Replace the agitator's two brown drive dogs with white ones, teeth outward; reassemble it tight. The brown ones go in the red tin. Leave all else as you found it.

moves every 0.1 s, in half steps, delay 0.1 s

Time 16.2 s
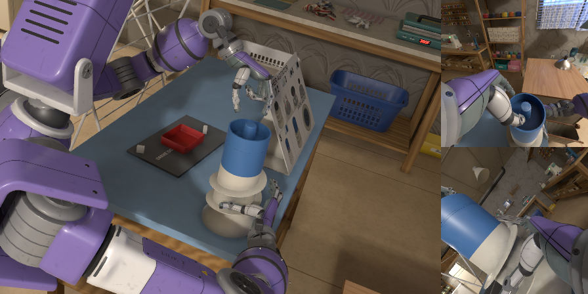C531 R545673485438502579578490562096t515464607i521630607m504630608r487631604e531647370 L541620495506587450401500488034t515486624i515420625m506456574r490460566e458628525

R486500518
hold
hold
hold
Rt500505505i500494505m500495505r500495505 L502514490t500494500i500505500
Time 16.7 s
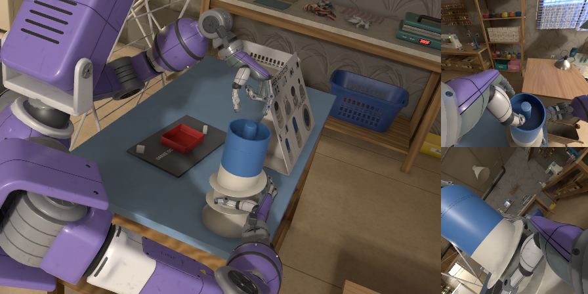C531 R544673487438502579578490561096t515464607i521630607m504630608r487631604e530648371 L541620495506587450401500488034t515486624i515420625m506456574r490460566e458628525

L502528481
Ri500494505m500495504 L502536477i500505500
Rt500503502i500494504m500495504r500495504 L502534481t501497500i501504500
Rt500503502i500495504m500495504r500495504 L503530483t501488498i502512498m500500498r500500498
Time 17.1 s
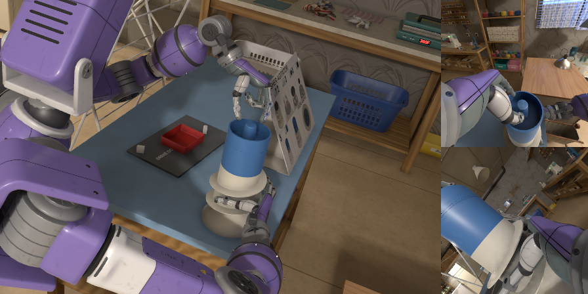C531 R544673487438502579578490561096t515468611i521624612m504625613r487626609e530648371 L541625491506587450401500488026t515481624i515424625m506456574r490460566e457632525

Ri500495504m500495504r500495504 L501526484t500498500i500503500m500500501r500500499
Rt500503502i500496503m500495504r500495504 L500516491t499502500i499498500m500500501r500500501
Rt500503502i500495504m500495504r500495504 Lt499506501r500500501
Rt500503502i500495504m500495504r500495504
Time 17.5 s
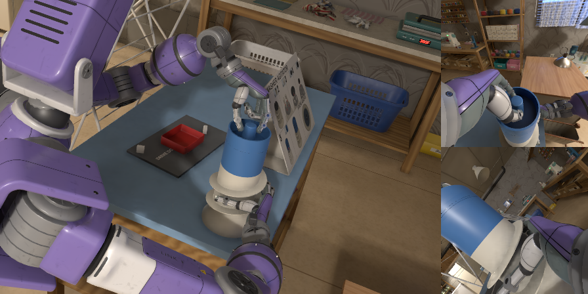C531 R544673487438502579578490561096t515472614i521618617m504619618r487619614e530648371 L542630489506587450401500488021t515478624i515428625m506456574r490460566e456634524

Rt500503502i500494503m500494503r500499500 L500500500t500501500
Rt500504502i500492504m500494503
Rt500504502i500493504m500494503
Rt500504503i500496503m500495503
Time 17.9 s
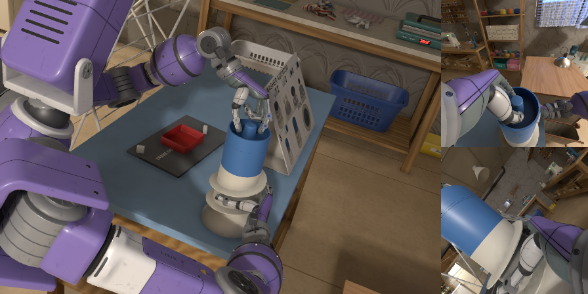C531 R544673487438502579578490561096t515477617i521610622m504612622r487619614e530648371 L542630489506587450401500488024t515480624i515426625m506456574r490460566e456634524

Rt500504502i500495502m500495502
Rt500504502i500494502m500495501
Rt500504502i500499500m500495501
R500500500t500504503i500502500
